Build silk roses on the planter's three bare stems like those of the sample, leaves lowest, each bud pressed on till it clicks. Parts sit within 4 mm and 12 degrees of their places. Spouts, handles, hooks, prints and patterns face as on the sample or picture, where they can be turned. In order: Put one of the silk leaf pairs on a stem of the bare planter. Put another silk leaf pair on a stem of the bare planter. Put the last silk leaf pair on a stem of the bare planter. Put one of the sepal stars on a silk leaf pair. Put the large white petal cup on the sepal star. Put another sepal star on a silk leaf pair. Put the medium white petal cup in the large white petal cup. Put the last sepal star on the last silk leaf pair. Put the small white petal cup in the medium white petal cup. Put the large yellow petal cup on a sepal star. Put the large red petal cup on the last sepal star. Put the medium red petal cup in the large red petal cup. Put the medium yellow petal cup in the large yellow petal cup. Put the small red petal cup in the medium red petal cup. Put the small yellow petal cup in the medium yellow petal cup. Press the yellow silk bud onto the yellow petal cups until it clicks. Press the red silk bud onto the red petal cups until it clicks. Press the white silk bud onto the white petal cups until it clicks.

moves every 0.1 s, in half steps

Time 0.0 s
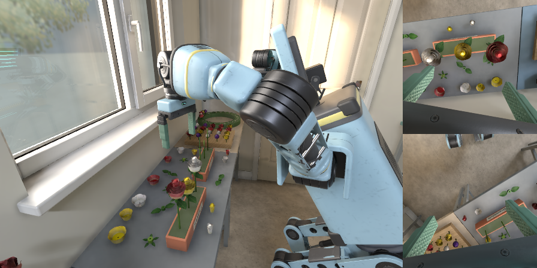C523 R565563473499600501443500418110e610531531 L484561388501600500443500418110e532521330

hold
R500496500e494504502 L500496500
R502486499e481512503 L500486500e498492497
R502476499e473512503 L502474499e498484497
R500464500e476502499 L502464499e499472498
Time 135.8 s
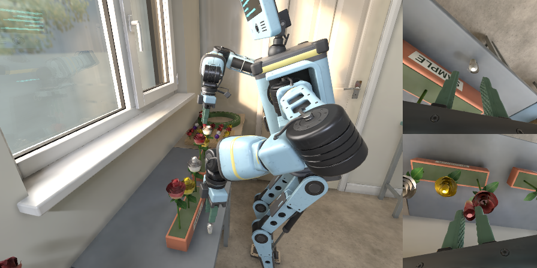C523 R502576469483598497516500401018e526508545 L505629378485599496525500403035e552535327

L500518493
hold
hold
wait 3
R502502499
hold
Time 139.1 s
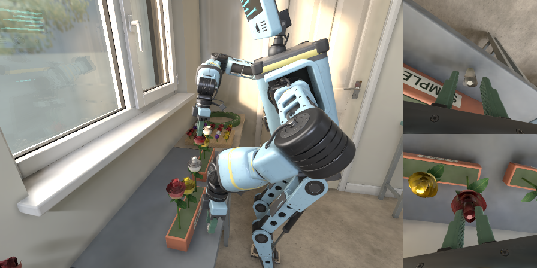C523 R496587460482598497516500401018e522516535 L505638377483598498512500401035e548537328

L497500499
hold
hold
R500508500
R500500500
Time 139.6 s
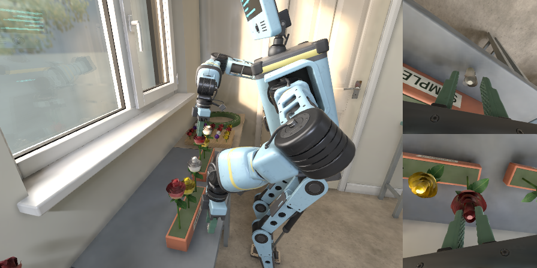C523 R496587460483598497516500401018e522516535 L505639377483599498512500401035e548537328

R500498500
hold
hold
hold
R500496500500500500514 L500502500500500500476
hold
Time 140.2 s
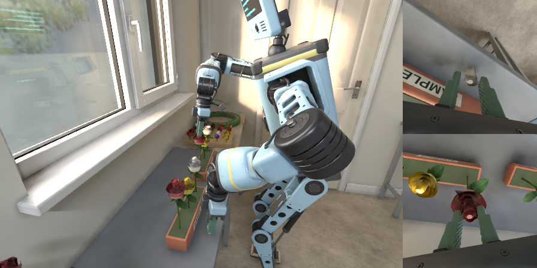C523 R496587460483598497516500401031e522516535 L504638377483598498513500401023e548537328

hold
hold
R500500500 L502496499
R501488502 L499474498
R502476506 L494446499500500500490
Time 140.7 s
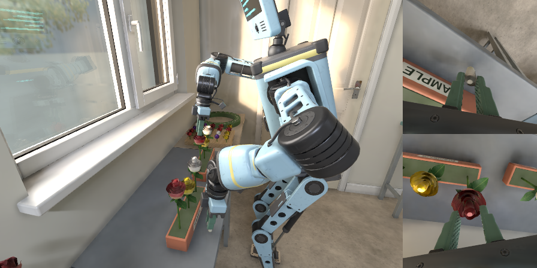C523 R496585460483598497516500401032e522515535 L504635376483598498512500401018e550536328

R508472524 L486420497
R514476545e512474545 L476402496e544484491
R522474569 L465398501e530494495
R527470585 L457398506500498500500e507502500
R531474594 L454404517
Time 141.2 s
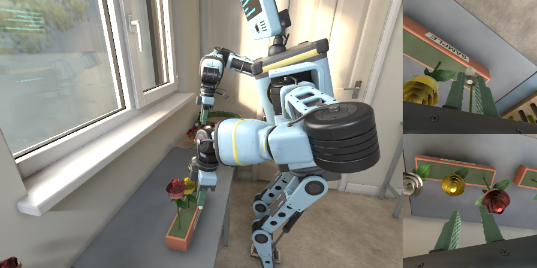C523 R502577477482598497516500401032e526509550 L496608377483598498513500401018e558533326

R531470594 L453404530
R531472594 L456412547
R531472594e552484590 L461418562
R530474597e560484588 L470426576
R530476597 L479436587
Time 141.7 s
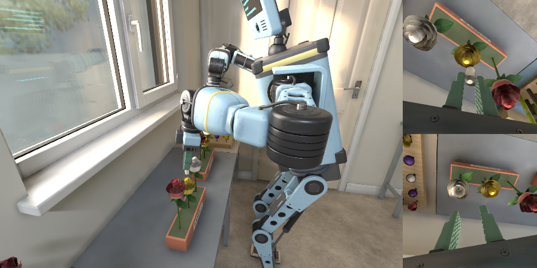C523 R510569503482598497516500401032e540504575 L486585393483598498513500401018e542534330

R530480597 L488448597
R529480595 L494454603
R530484597 L502464605e402488562
R531484598 L509472608e406482569
R531484598 L514478609
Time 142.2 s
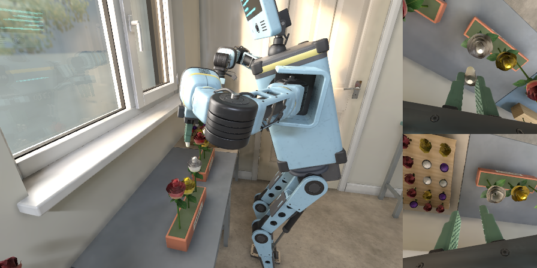C523 R519564529482598497516500401032e562508597 L486574421483598497513499401018e515531346

R530484597e593522557 L516484608
R528484593e594522547 L520490608502500499500
R527484587 L523494608
R522490569501500497500 L526502609
R515494547 L528504608
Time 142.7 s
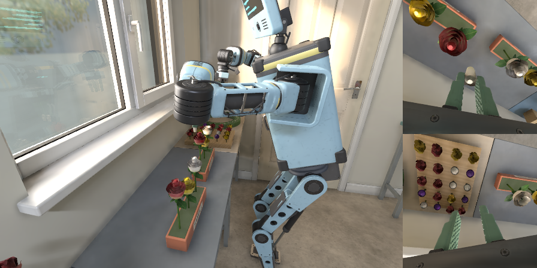C523 R526561552483598497516500401032e586515609 L493573451483598497513499401018e495528373

R506498525 L529506607
L531512606e465496614
Re500496500 L531516606e475498615
L530520604e486504613
L530522604e495506609
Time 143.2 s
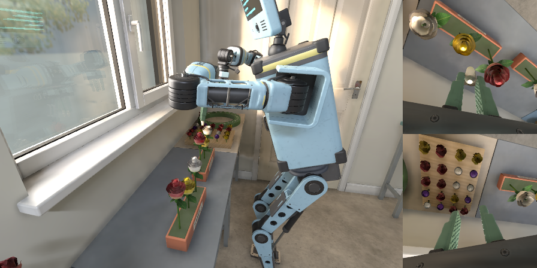C523 R527560553483598497516500401032e589516610 L501576479483598497513499401018e487528405

L528530605e502514608
R500500500 L523528604e508514603
L517528595e515514592
L511522574e515512569
L504514552e512506545
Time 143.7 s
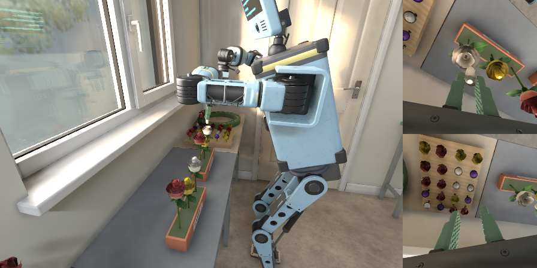C523 R527561554483599497516500401032e588516610 L506583504483598497513499401018e490531432

L500508526
hold
hold
hold
hold
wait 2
